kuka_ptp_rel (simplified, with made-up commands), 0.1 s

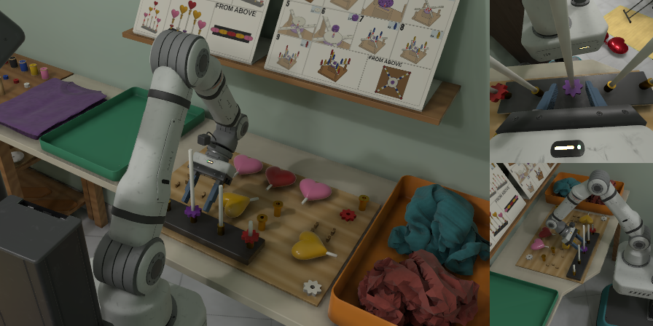R joints -1 30 114 6 84 5, 374 30 863, -75 9 -66, 12 99 0, 55. Torso joints 391. Base. Camera -497 -480 1685, 75 33 -57, 41 -91 2

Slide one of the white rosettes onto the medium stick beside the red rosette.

PTP_REL {A1 0.66, A2 -0.03, A3 -1.07, A4 -1.71, A5 0.81, A6 -0.89}
